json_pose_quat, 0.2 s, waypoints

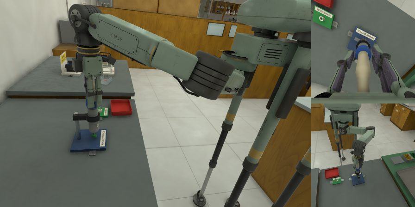R 750 149 184, 0 0 -100, -61 79 0, 46. Base. Camera 556 690 467, -4 -89 -46, -99 -1 11
{"arm": {"position": [0.750, 0.149, 0.184], "rotation": [0.001, -0.323, 0.946, 0.001], "gripper": 0.046}, "base": [0.000, 0.000, 0.000]}

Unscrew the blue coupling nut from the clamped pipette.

{"arm": {"position": [0.750, 0.149, 0.183], "rotation": [0.001, -0.144, 0.990, 0.000]}}
